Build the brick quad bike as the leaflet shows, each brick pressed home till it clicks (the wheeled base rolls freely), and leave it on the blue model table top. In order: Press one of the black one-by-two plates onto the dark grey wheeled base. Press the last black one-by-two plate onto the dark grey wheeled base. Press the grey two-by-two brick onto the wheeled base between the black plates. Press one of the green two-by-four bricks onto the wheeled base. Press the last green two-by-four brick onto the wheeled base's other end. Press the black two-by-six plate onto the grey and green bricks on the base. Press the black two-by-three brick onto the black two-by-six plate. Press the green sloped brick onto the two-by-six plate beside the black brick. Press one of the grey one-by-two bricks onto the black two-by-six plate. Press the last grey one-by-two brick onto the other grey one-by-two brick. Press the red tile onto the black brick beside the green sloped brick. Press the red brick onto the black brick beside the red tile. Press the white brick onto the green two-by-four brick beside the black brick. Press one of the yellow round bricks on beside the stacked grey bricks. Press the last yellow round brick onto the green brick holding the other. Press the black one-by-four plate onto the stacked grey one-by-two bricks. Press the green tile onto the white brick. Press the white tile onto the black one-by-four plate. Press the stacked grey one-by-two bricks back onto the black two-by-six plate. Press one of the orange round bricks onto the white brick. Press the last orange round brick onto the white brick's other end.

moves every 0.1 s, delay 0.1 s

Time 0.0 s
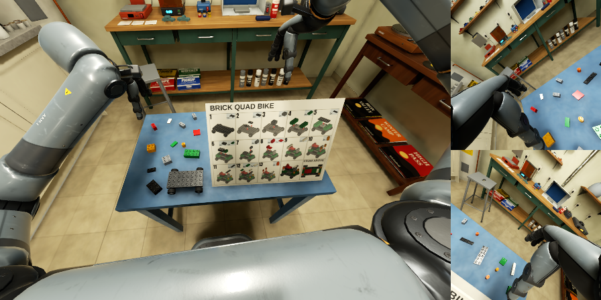C554 R538551365500600499487501599096t517487622i529606624m506607625r482607621e608536292 L430576353500600499512499401096t517513622i529394623m506393625r482393621e384574268 E493555

hold
R500498500 L500498500
R500494500e500494500 L500494500e500494500
R500488500e500487500 L500488500e500487500
R500482499e500482500 L500482500e500482500
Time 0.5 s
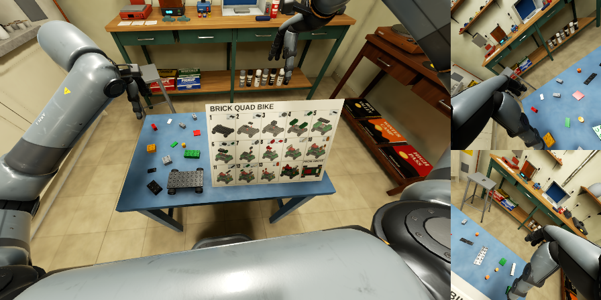C554 R538551365500600499487501599096t517487622i529606624m506607625r482607621e608537292 L430575353500600499512499401096t517513622i529394623m506393625r482393621e384575268 E493555

R500477499e499480501 L500477499e500479501
R500474500e499478501 L500473499e500477502
R500476500e499478501 L500476500e500478501
R500480500e500479500 L500480500e500480500
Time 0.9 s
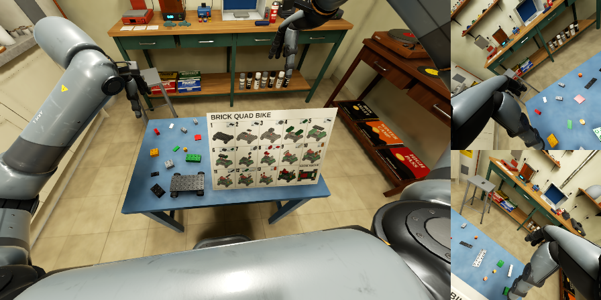C554 R538550365500600499487501599096t517487622i529606624m506607625r482607621e608535292 L429574353500600500512500401096t517513622i529394623m506393625r482393621e384574269 E493555

R500480500e500480500 L500481500e500480500
R500479500e500480500 L500479500e500480500
R500480499e500480500 L500480500e500480500
R500480499e500480500 L500480500e500480500
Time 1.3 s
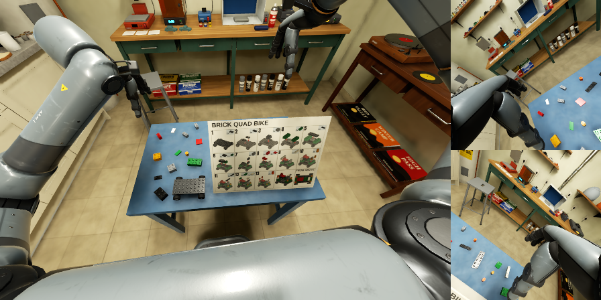C554 R538549365500600499487501599096t517487622i529606624m506607625r482607621e607535292 L429574353500600499512499401096t517513622i529394623m506393625r482393621e384574269 E493555

R500481500e500480500 L500481499e500481499
R500480500e500480500 L500480499e500480499
R500479500e500479500 L500479500e500479500
R500478500e500478500 L500479500e500479500
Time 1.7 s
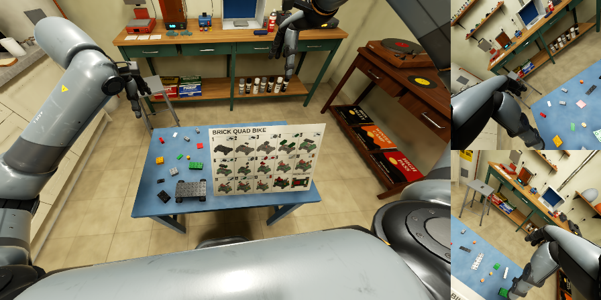C554 R538550365500600499487501599096t517487622i529606624m506607625r482607621e608537292 L430574353500600499512499401096t517513622i529394623m506393625r482393621e385575269 E493555

R500479500e500479500 L500480500e500479500
R500479500e500479500 L500479500e500479500
R500479500e500479500 L500478500e500479500
R500480499e501479499 L500480500e500480499
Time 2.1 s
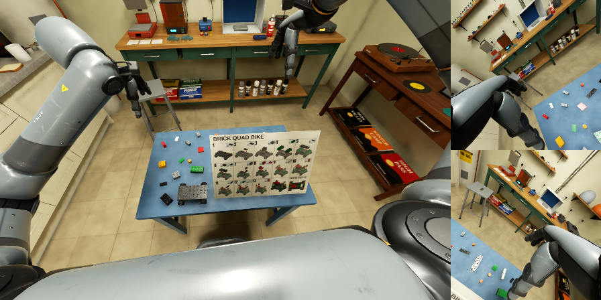C554 R538550365500600499487501599096t517487622i529606624m506607625r482607621e607537292 L429574353500600499512499401096t517513622i529394623m506393625r482393621e384575269 E493555

R500485499e501480498 L500485500e500481497
R500490500e501486499 L500491499e499487497
L500496499
hold
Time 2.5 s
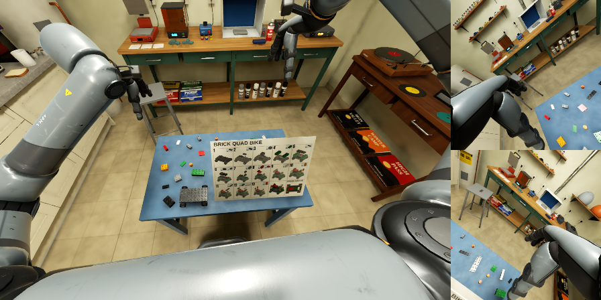C554 R538551365500600499487501599096t517487622i529606624m506607625r482607621e608536292 L429576353500600499513499401096t517513622i529394623m506393625r482393621e384575268 E493555

hold
hold
hold
L493499495
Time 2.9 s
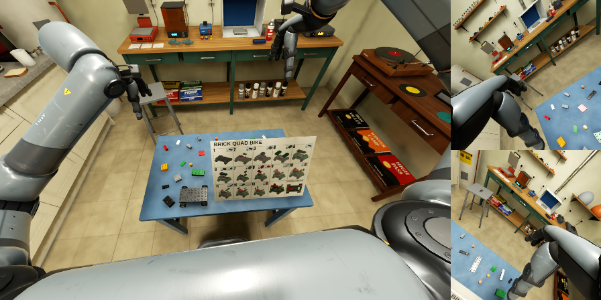C554 R538551365500600499487501599096t517487622i529606623m506607625r482607621e608536291 L429576353500600499512499401096t517513622i529394623m506393625r482393621e384574268 E493555

L485498489
L475498483
L467498477
L459498471
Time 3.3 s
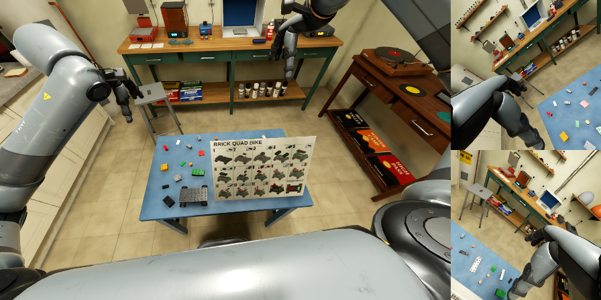C554 R538551365500600499487501599096t517487622i529606623m506607625r482607621e608536291 L422575348500600500512500401096t517513622i529394623m506393625r482393621e381575262 E493555

L453498467
L450498465500500500500
L449498465
L449497465
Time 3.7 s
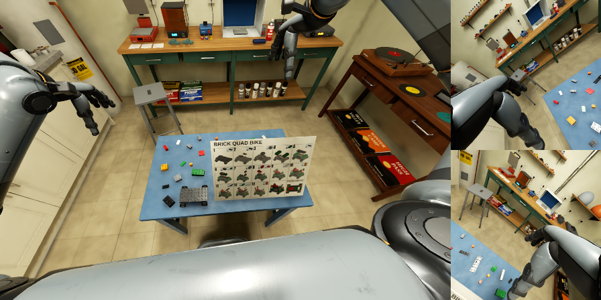C554 R538551365500600499487501599096t517487622i529606623m506607625r482607621e608536292 L401574334501600500512500401096t517513622i529394623m506393625r482393621e376577244 E493555

L450498466
L454498469
L460499473
L468499478
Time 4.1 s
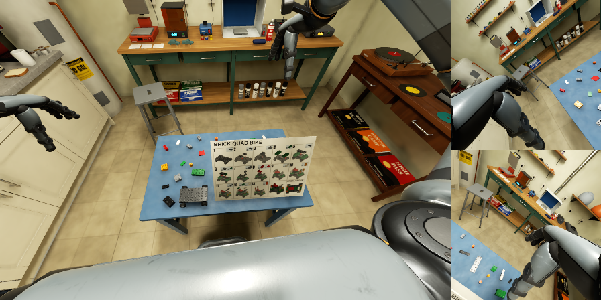C554 R538551365500600499487501599096t517487622i529606623m506607625r482607621e608536292 L381573320501600500513500401096t517513622i529394623m506393625r482393621e378582229 E493555

L475499482500500501500
L482499488
L487499492
L491499494
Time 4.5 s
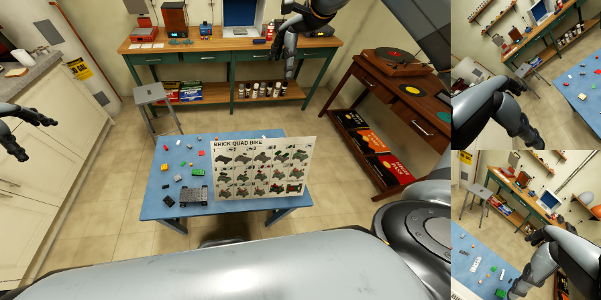C554 R538551365500600499487501599096t517487622i529606623m506607625r482607621e608536292 L371573313500600501512501401096t517513622i529394623m506393625r482393621e379584224 E493555

L493500495
hold
hold
hold
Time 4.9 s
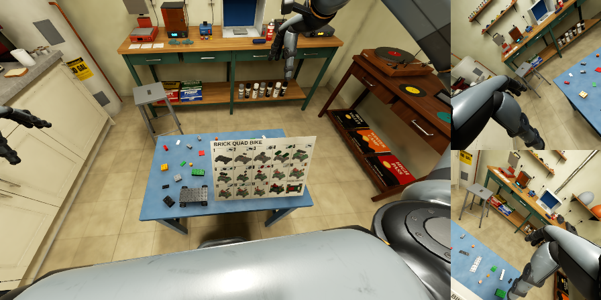C554 R538551365500600499487501599096t517487622i529606623m506607625r482607621e608536292 L369573312500600500513500401096t517513622i529394623m506393625r482393621e380585223 E493555

hold
R497499501501501502500
R491497502502502506500e501499499
R486495503502504511500e501496498
R481492504503505516500e502494496
R476489504504507521500e502495496
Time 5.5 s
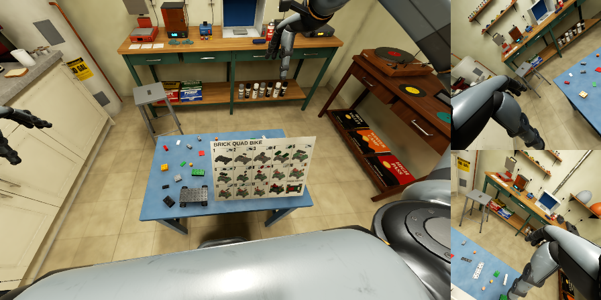C554 R535550366492600501490498600096t517487622i529606623m506607625r482607621e608535291 L369573312500600500513500401096t517513622i529394623m506393625r482393621e380585222 E493555

R471485504503508526500e503495495
R468481503501509530500e503494495
R466477503500510535500e503493494
R466471502498510539500e504491492
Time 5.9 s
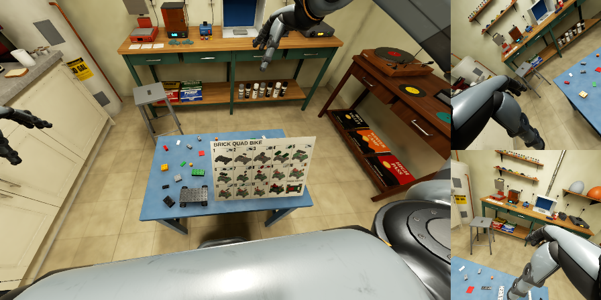C554 R521544368458590508504493600096t517487622i529606623m506607625r482607621e609533290 L369573312500600500513500401096t517513622i529394623m506393625r482393621e380585222 E493555

R468465500495510544500e504491491
R473460498492510547500e504492491
R479456498489509550500e505492490
R487453498487507552500e505491489
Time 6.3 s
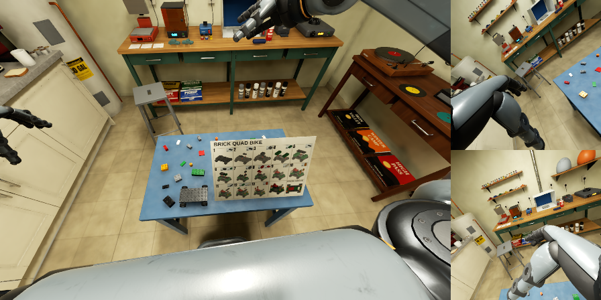C554 R506528369414550513520508598096t517487622i529606623m506607625r482607621e610529287 L369573312500600500513500401096t517513622i529394623m506393625r482393621e380585223 E493555

R495452498485505553500e505492489
R504451499484503553500e504493490
R513454500483502552500
R520457500483500551500
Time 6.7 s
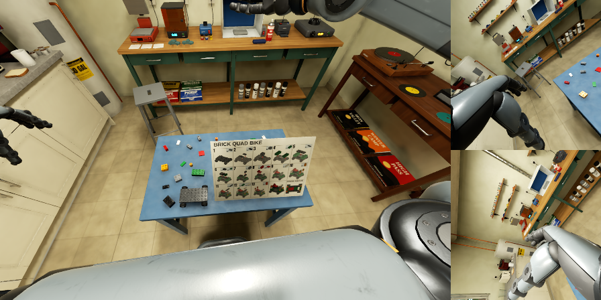C554 R503505368404480519509542590096t517487622i529606623m506607625r482607621e612526283 L369573312500600500513500401096t517513622i529394623m506393625r482393621e380585222 E493555

R526462500484498550500
R530467501486496547500e503496491
R533473502488495543500e502496492
R533477502490495540500e502496492
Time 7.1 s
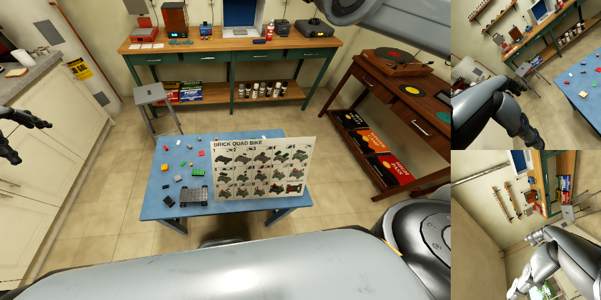C554 R514487369439426529470555578096t517487622i529606623m506607625r482607621e613524278 L369573312500600500513500401096t517513622i529394623m506393625r482393621e380585222 E493555

R531483501492495535500e502497493
R528487500494495530500e502498494
R524491500496496524500e501498496
R519494500497497518500e501500497
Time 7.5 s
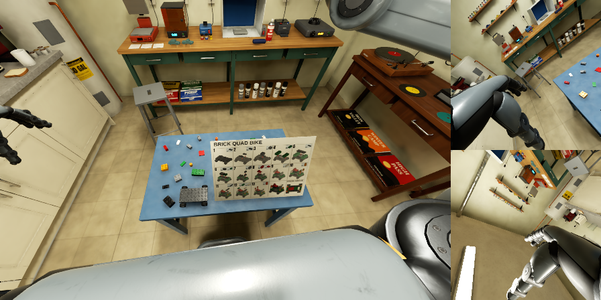C554 R529478370482409537438540568096t517487622i529606623m506607625r482607621e614522275 L369573312500600500513500401096t517513622i529394623m506393625r482393621e380585223 E493555

R513496500498498512500e500499498
R506498500499499506500
hold
hold
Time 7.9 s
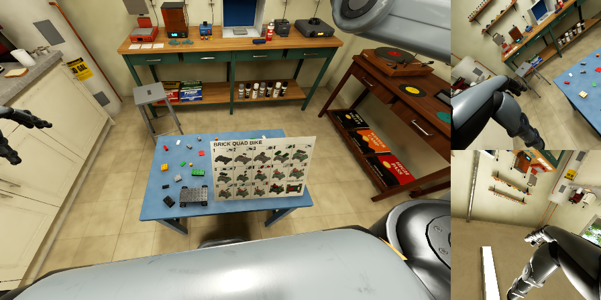C554 R536476370499408539430529565096t517487622i529606623m506607625r482607621e615521274 L369573312500600500513500401096t517513622i529394623m506393625r482393621e380585222 E493555

hold
R500500500500500501500
R499498500500499503500
R497496499498497507500
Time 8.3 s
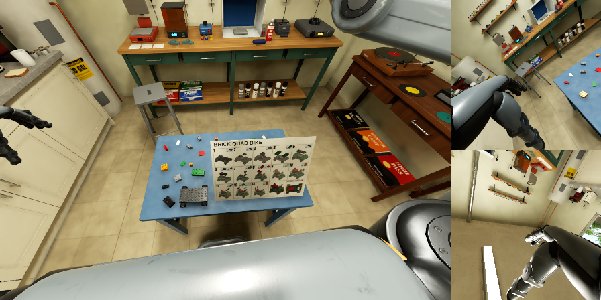C554 R536476370500408540429528565096t517487622i529606623m506607625r482607621e615522274 L369573312500600500513500401096t517513622i529394623m506393625r482393621e380585222 E493555

R496494499496495511500
R496493500494493515500e497509512
R497492501493492520500e496512516
R499495503490492524500e495514518
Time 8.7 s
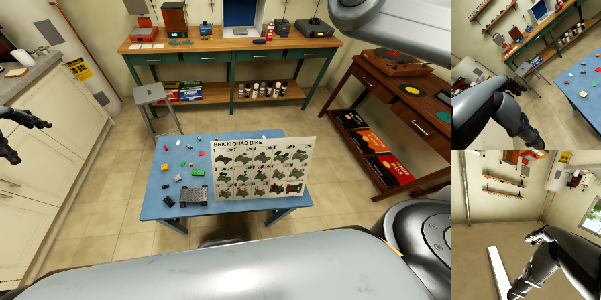C554 R535473370513412546420518557096t517487622i529606623m506607625r482607621e614523277 L369573312500600500513500401096t517513622i529394623m506393625r482393621e380585223 E493555

R502497505488491527500e494514518
R505502508485491530500e494519519
R508508510482491532500e494522518
R510517513478490534500e493527518
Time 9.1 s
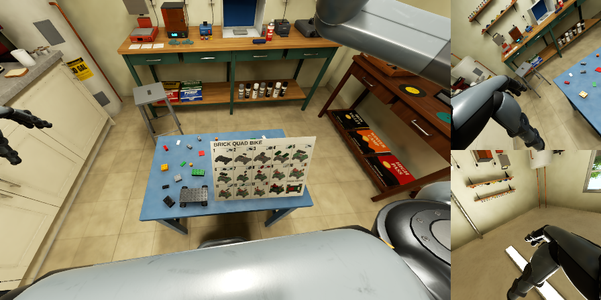C554 R537474374539435565411492545096t517487622i529606623m506607625r482607621e611530285 L369573312500600500513500401096t517513622i529394623m506393625r482393621e380585222 E493555

R512525515475490534500e492529516
R513535515473491535500e492532514
R513544513470491535500e492536511
R510550509468491534500e491539509
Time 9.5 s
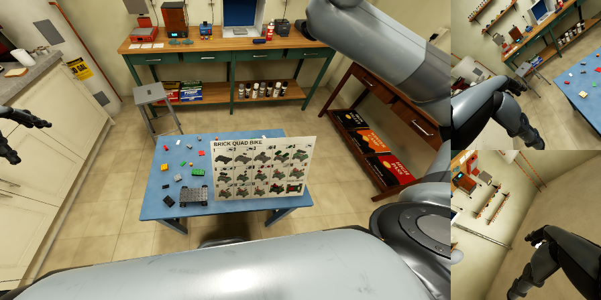C554 R543488381549488587417463542096t517487622i529606623m506607625r482607621e608542292 L369573312500600500513500401096t517513622i529394623m506393625r482393621e380585223 E493555

R509560505466491532500e490541505
R509578501463493530500e494544496
R510594496461497526500e499543487
R510600488461500521500e501540481
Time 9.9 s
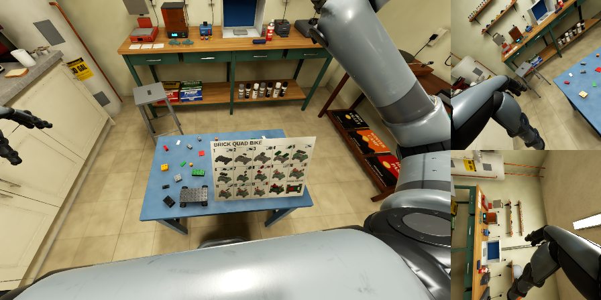C554 R546520382529553580432453556096t517487622i529606623m506607625r482607621e605560293 L369574312500600500513500401096t517513622i529394623m506393625r482393621e380585222 E493555

R510595480464501517500e502536476
R510586474467502514500e503531473
R509576470470503511500e503526474
R508564468473504509500
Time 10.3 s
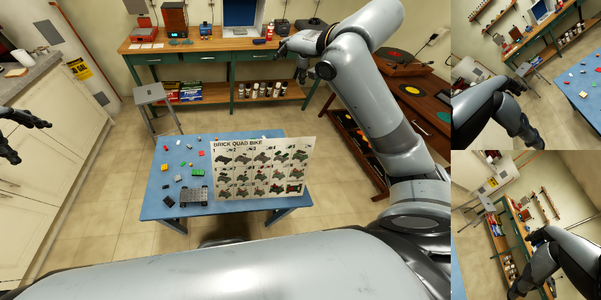C554 R550561371512590542443472577096t517487622i529606623m506607625r482607621e606576282 L369573312500600500513500401096t517513622i529394623m506393625r482393621e380585222 E493555

R507553469476503507500
R506543472480503506500
R504534476484502505500
R503524481488502504500
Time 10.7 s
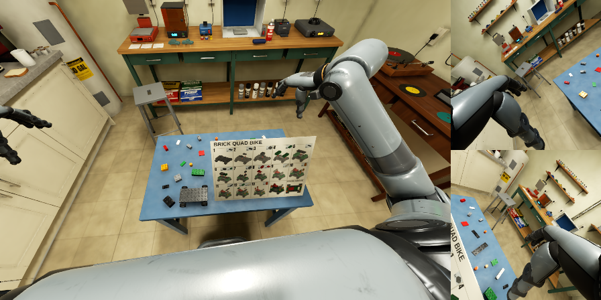C554 R552581358504599513448491585096t517487622i529606623m506607625r482607621e607584272 L369573312500600500513500401096t517513622i529394623m506393625r482393621e380585223 E493555

R502514487492501502500
R501507493496500501500
hold
hold
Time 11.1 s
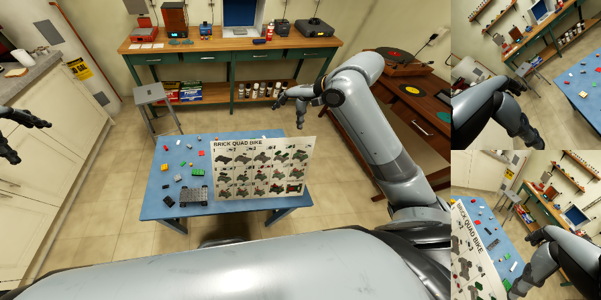C554 R553588352500600500450500587096t517487622i529606623m506607625r482607621e608587267 L369573312500600500513500401096t517513622i529394623m506393625r482393621e380585223 E493555

hold
B503500501
B514500504
B526500507
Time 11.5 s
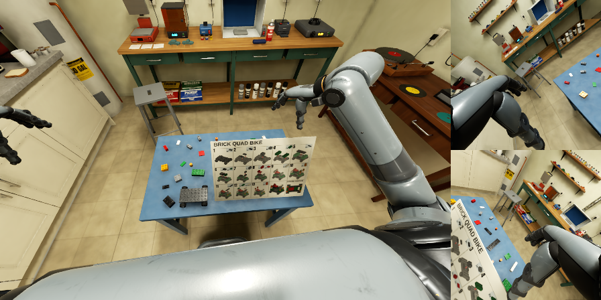C554 R553588352500600501450499587096t517487622i529606623m506607625r482607621e608587267 L369573312500600500513500401096t517513622i529394623m506393625r482393621e380585223 E493555

L499502505 B531500509
B523500507
B511500507
R501496493 B504500514
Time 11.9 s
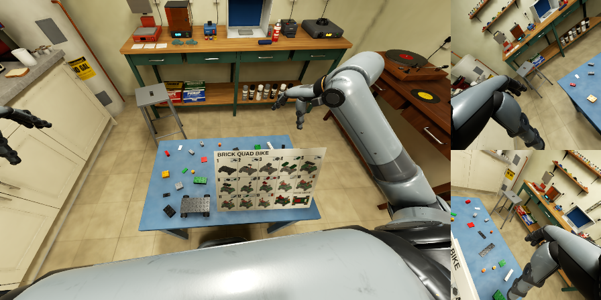C555 R553589351500600499450501587096t517487622i529606623m506607625r482607621e608586264 L369574311500600499513499401096t517513622i529394623m506393625r482393621e380584219 E493555

L501495489501500500500 B506500530
L499498495 B510501548
R497503506 L497503504 B514501561
B516501566
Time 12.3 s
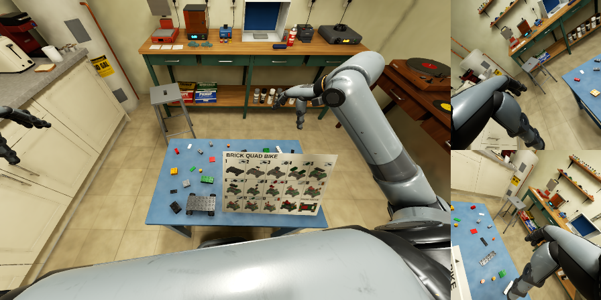C554 R553587352500600501450499587096t517487622i529606623m506607625r482607621e608587266 L368572312500600501513501401096t517513622i529394623m506393625r482393621e379585227 E493555

B516501565
B515501560
R501497495 B512501550
B508500535
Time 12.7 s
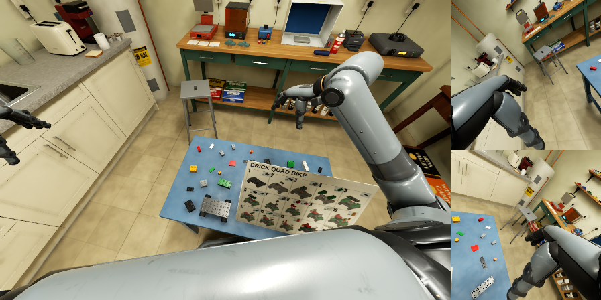C554 R553588352500600500450500587096t517487622i529606623m506607625r482607621e609586265 L369573311500600500513500401096t517513622i529394623m506393625r482393621e380585224 E493555

B504500517
R502501500 L502500502
R503500498
R502499498
